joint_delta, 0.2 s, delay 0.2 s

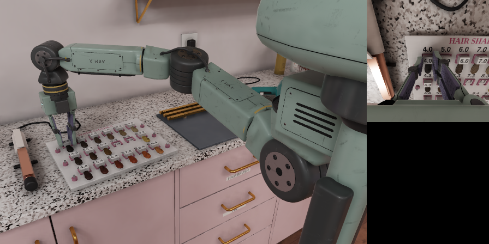R joints 8 102 -94 62 -77 93 54, 816 258 37, 0 0 -100, 0 -100 0, 21. Torso joints 565. Base. Camera 0 416 476, 73 -52 -45, -58 -82 1

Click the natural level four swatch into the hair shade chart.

R501502503499505503499498 B500500500
